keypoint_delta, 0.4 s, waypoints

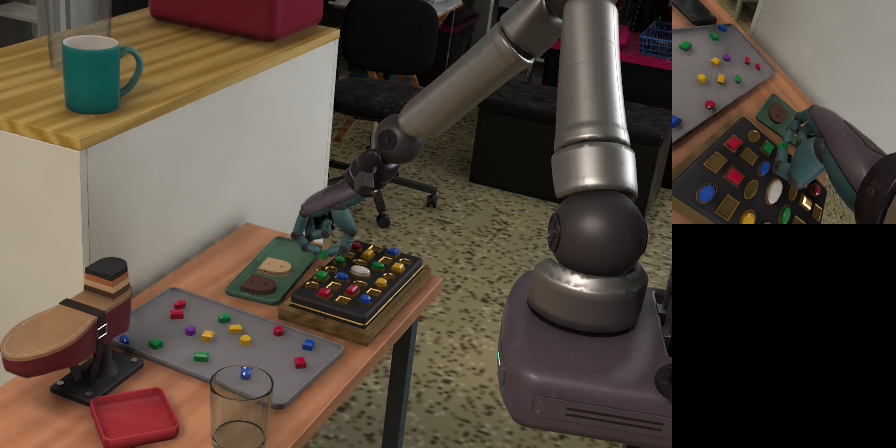R 34 725 1469, 6 100 -2, -96 6 28, 4, tips 18 33 107, 18 59 108, 6 45 63, -10 41 57, -22 41 51. Camera 1584, 3 41 91, 100 -8 0

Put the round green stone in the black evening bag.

R515515517495500501504499499t500505497i501495497m500501500r500500500l500500500
